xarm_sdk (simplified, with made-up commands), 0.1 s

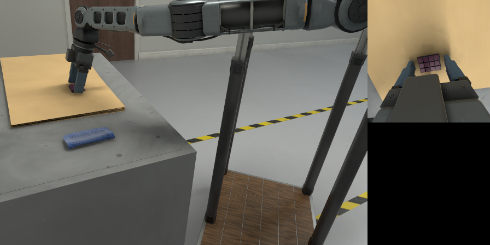R 365 -772 30, 18 -19 -96, -70 -71 1, 77. Camera 1194 -195 444, -85 -19 -49, -27 96 9
arm.set_servo_cartesian([364.9, -771.5, 29.6, 179.6, -15.3, -44.7])
arm.set_gripper_position(696)

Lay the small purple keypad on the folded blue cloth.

arm.set_servo_cartesian([365.2, -771.5, 24.6, 179.5, -15.3, -44.7])
